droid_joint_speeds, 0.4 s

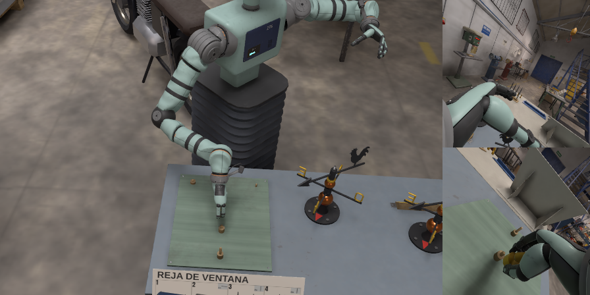R joints -6 40 -4 104 32 -84 85, 374 -462 837, 0 0 -100, 70 -71 0, 20, tips 13 23 105, 20 55 105, 5 55 105. L joints 50 72 -21 128 82 -49 119, 452 118 1322, 13 -94 -31, -99 -13 -3, 81, tips 13 10 103, 18 -89 104, 3 -89 105. Torso joints 344. Base. Camera 1112 -1195 2124, -52 51 -68, 67 74 4

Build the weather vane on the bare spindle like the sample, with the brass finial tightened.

[0.18, 0.14, -0.14, 0.24, 0.34, -0.03, -0.41, 0.94, 0.000, 0.005, -0.003, 0.000, 0.000, 0.000, 0.000, -0.004, 0.000, 0.00, 0.00, 0.00, 0.00, 0.00, 0.00, 0.00, 0.00, 0.000, 0.000, 0.000, 0.000, 0.000, 0.000, 0.000, 0.000, 0.000, 0.000, 0.000, 0.000, 0.000]
